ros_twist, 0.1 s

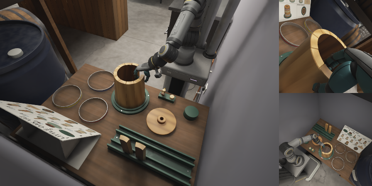R 392 -139 992, 2 -1 -100, 1 -100 1, 32, tips 12 17 104, 20 61 105, 5 61 105. Base. Camera 895 71 1557, -57 -25 -78, -42 91 2

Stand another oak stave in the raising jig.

twist: {linear: {x: -0.001, y: 0.002, z: 0.094}, angular: {x: 0.00, y: 0.00, z: 0.00}}
gripper: {position: 0.032}
thumb: {thumb_x: 0.000, thumb_y: 0.000, thumb_z: 0.000}
index: {index_x: 0.000, index_y: 0.000, index_z: 0.000}
middle: {middle_x: 0.000, middle_y: 0.000, middle_z: 0.000}
cmd_vel: {linear: {x: 0.000, y: 0.000}, angular: {z: 0.00}}
